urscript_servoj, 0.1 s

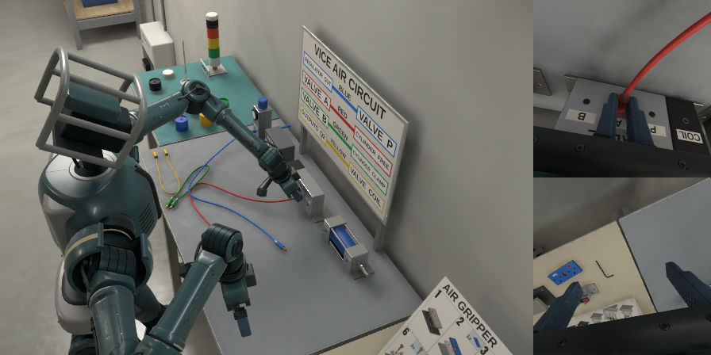R joints 148 85 -116 131 -71 105 -133, 306 -338 309, 14 0 -99, 0 100 0, 110. L joints 91 38 -116 86 62 -53 74, 599 236 52, 46 9 -88, -18 98 0, 13. Torso joints 444. Base. Camera 195 -1023 1269, 18 74 -65, 98 -22 1
servoj([2.5863, 1.4850, -2.0315, 2.2812, -1.2446, 1.8360, -2.3211]) # right
rq_move(0) # right
servoj([1.5825, 0.6629, -2.0227, 1.5093, 1.0857, -0.9254, 1.2925]) # left
rq_move(226) # left
set_torso([0.444])
set_base([0.000, 0.000, 0.0000])

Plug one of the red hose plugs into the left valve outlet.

servoj([1.5821, 0.6654, -2.0215, 1.5134, 1.0746, -0.9222, 1.3011]) # left
rq_move(200) # left
